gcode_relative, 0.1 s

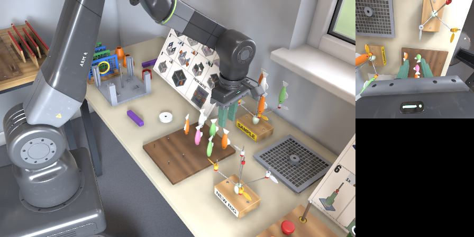R 564 -2 950, 0 -1 -100, -92 -38 1, 31. Base. Camera 168 -626 1548, 28 72 -64, 93 -36 1

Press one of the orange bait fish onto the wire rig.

G91 G1 X8.3 Y11.8 Z-5.3 A-0.2 B0.1 C2.2 S31.5
